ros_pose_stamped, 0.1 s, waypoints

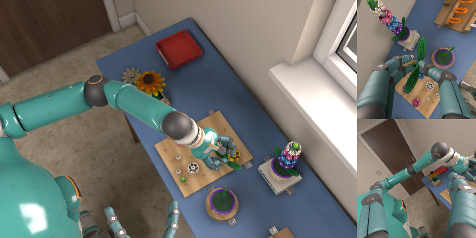R 311 -222 1218, 35 93 -7, 83 -35 -43, 126, tips 0 -75 146, 12 74 147, -12 74 147. L 596 -164 1018, 46 -34 -82, -87 -39 -32, 10, tips 0 12 145, 12 -18 147, -12 -12 147. Base. Camera 304 -453 2014, 22 42 -88, 83 -55 -5
right_pose: {position: {x: 0.3112, y: -0.2221, z: 1.2179}, orientation: {x: -0.679, y: -0.271, z: -0.462, w: 0.503}}
right_gripper: {position: 0.1261}
right_thumb: {thumb_x: 0.0000, thumb_y: -0.0749, thumb_z: 0.1456}
right_index: {index_x: 0.0115, index_y: 0.0736, index_z: 0.1467}
right_middle: {middle_x: -0.0115, middle_y: 0.0736, middle_z: 0.1467}
left_pose: {position: {x: 0.5965, y: -0.1642, z: 1.0179}, orientation: {x: 0.777, y: -0.554, z: 0.300, w: 0.008}}
left_gripper: {position: 0.0098}
left_thumb: {thumb_x: 0.0000, thumb_y: 0.0117, thumb_z: 0.1452}
left_index: {index_x: 0.0115, index_y: -0.0181, index_z: 0.1466}
left_middle: {middle_x: -0.0115, middle_y: -0.0121, middle_z: 0.1472}
base: {forward: 0.0000, left: 0.0000, turn_left: 0.000}

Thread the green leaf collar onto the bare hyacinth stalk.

right_pose: {position: {x: 0.3115, y: -0.2230, z: 1.2185}, orientation: {x: -0.679, y: -0.270, z: -0.462, w: 0.502}}
left_pose: {position: {x: 0.5689, y: -0.1958, z: 1.0506}, orientation: {x: 0.780, y: -0.550, z: 0.300, w: 0.007}}
left_gripper: {position: 0.0000}
left_thumb: {thumb_x: 0.0000, thumb_y: 0.0063, thumb_z: 0.1431}
left_index: {index_x: 0.0115, index_y: -0.0185, index_z: 0.1467}
left_middle: {middle_x: -0.0115, middle_y: -0.0046, middle_z: 0.1445}
base: {forward: 0.0000, left: -0.0004, turn_left: 0.001}
